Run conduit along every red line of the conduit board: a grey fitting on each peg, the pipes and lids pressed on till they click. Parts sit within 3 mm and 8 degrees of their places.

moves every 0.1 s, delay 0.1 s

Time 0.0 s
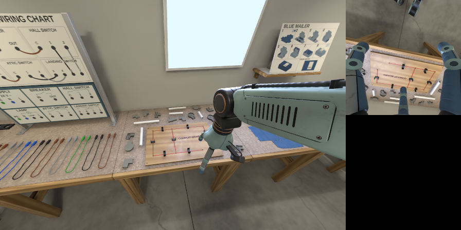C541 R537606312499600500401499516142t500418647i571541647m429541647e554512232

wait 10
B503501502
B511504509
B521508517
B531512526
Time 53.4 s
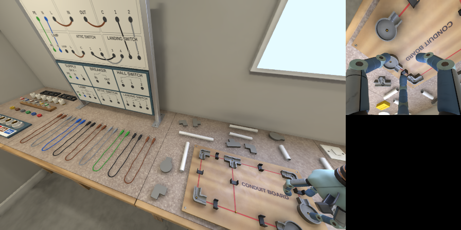C541 R611611275500600500503500600060t500462647i532519647m467519647e549512229

R558492496
R558492496
R555493496
R545494497
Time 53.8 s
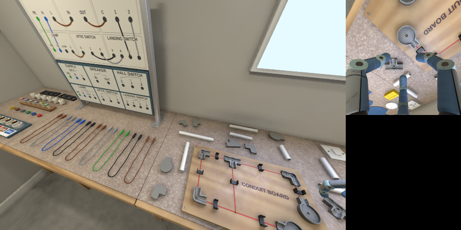C541 R636608273500600501504499600060t500462647i532519647m467519647e564515238

R533496498
R518498499
hold
R501500500499500500500
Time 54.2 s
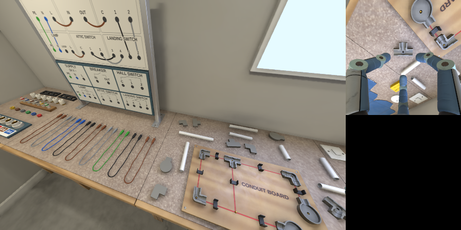C541 R648606272500600500504500600060t500462647i532519647m467519647e571517240

R500500500
R500500500500500500500
R499501500
R500506500e500505501
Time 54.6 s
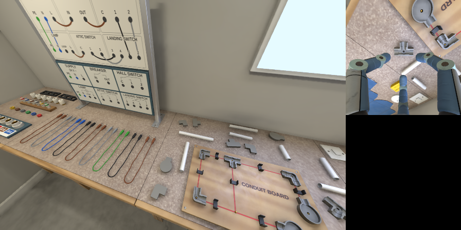C541 R648606272500600500504500600060t500462647i532519647m467519647e571517240

R500514501e499514503
R500521501e499521504
R500524501e499523505
R500522500e498522505
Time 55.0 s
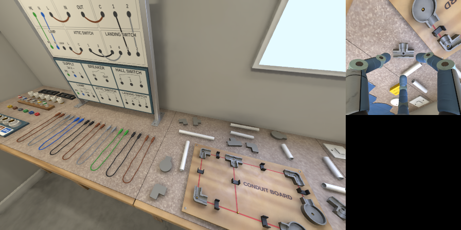C541 R648607271500600500504500600060t500462647i532519647m467519647e571518241

R500518500e497522504
R500511499e496517503
R500503499
hold
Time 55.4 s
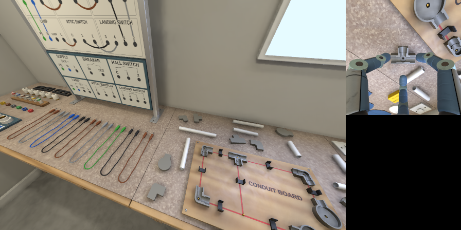C541 R647605268500600500504500600060t500462647i532519647m467519647e569517239

hold
hold
hold
R501510500
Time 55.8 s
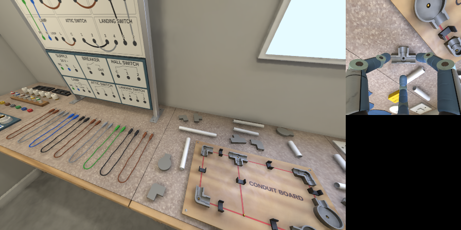C541 R647605268500600500504500600060t500462647i532519647m467519647e569517239

R503519501
R503525502
R502527502
R501522501
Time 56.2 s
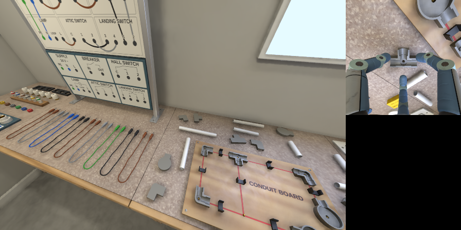C541 R648614269500600500504500600060t500462647i532519647m467519647e573518241

R500513500
R500506500
hold
R500502500
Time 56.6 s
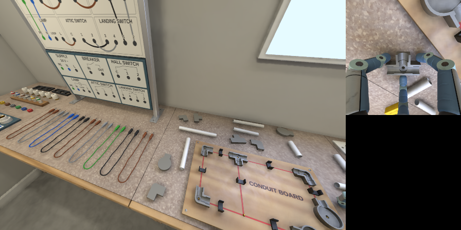C541 R648618269500600500504500600060t500462647i532519647m467519647e574519242

Ri501501500
Rt500506500i495497500m506497500
Rt500512500i490494500m511494500
Rt500512500
Rt500512500i489494500m511494500
Rt500503499i497499499m504498499
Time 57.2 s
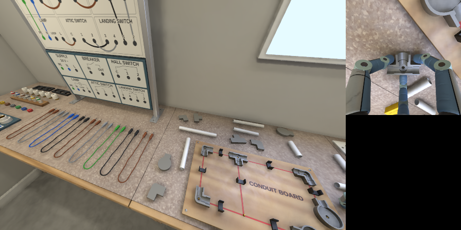C541 R649618269501600500504500600040t500473647i525514647m475514647e574519242

Rt500505498i493497497m508495497
Rt500508496i490495495m514492494
Rt500510496i489494495m515491493
R498500500t500510496i489494495m516491493
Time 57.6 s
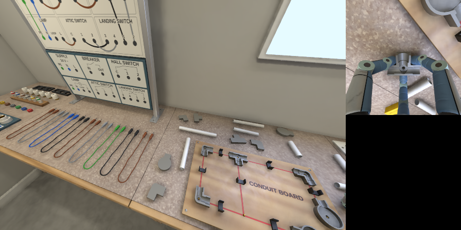C541 R649618269501600500504500600035t500476646i521511645m476514646e574519242

R495490500500503501500i489495496m514491494
R490478500500508500500m514491494
R474475500500519500500i488496496m514490494
R457479500500531500500
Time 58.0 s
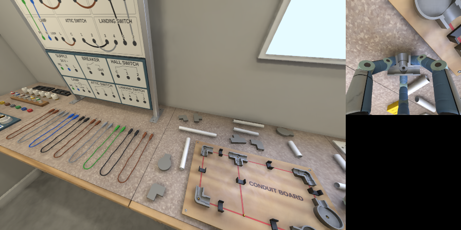C541 R645612269501600500514500599034t500477646i521511645m477514646e567516239

R448487500500538500500
R445495500500541500500
R444498501500541500500
R444499501500541501500
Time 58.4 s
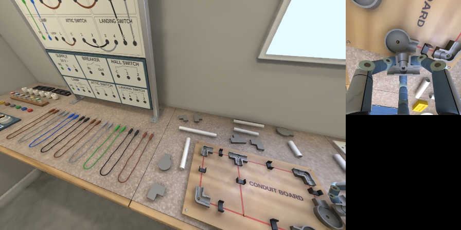C541 R622608269501600500565499576034t500477646i521511645m476513646e548512229

R444499500500542501500
R443499500500542501500
R443499501501542501500i489497496
R444499501501541500500
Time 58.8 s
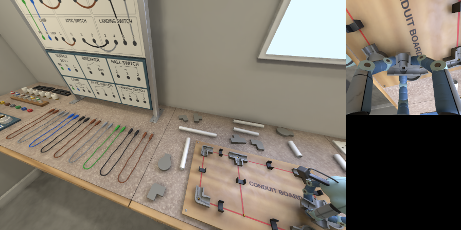C541 R600607269501600500595499530034t500477646i521511645m476513646e537512218

R444499501500541500500
R444499501500542501500
R446500501501541501500
R448502501501539501500
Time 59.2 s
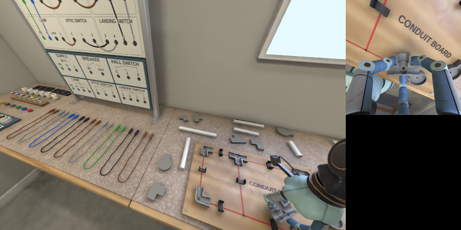C541 R573607270501600500592499461034t500477646i520511645m476513646e539513194

R457505501501531501500
R469508501501522501500
R483506501500512501500
R493503500500505501500
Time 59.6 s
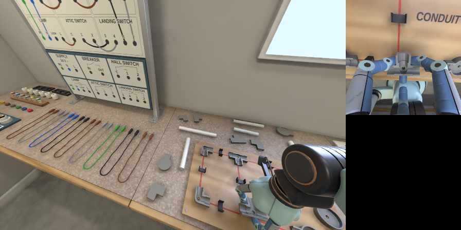C541 R556609270501600500569499427034t500477646i520511645m476513646e551513189

hold
R500500500
hold
R499505499
